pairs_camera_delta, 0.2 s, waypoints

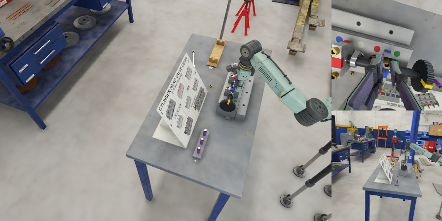R 382 -122 1239, 2 60 80, -14 79 -59, 12. Base. Camera 1107, -3 -60 -80

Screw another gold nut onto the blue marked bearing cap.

position x=+0 y=-1 z=+1 rotation rx=+0.7 ry=+16.1 rz=+21.4 grip=-5 | base forward=+0 left=+0 turn_left=+0.0
